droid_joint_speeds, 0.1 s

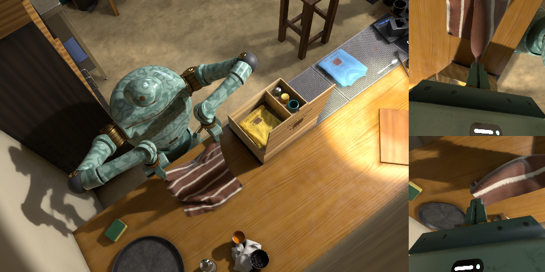R joints 143 43 -98 126 -100 106 -128, 410 -154 248, 18 1 -98, 10 99 2, 2. L joints 143 40 -101 126 -99 101 -38, 411 139 232, 19 0 -98, -98 0 -19, 2. Torso joints 218. Base. Camera 1050 -140 1650, -43 15 -89, 59 79 -15

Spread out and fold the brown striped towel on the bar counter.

[-0.19, 0.04, 0.03, 0.32, 0.07, -0.11, 0.27, 1.00, -0.22, 0.05, 0.01, 0.28, 0.05, -0.11, 0.28, 1.00, 0.000, 0.000, 0.000, 0.00]
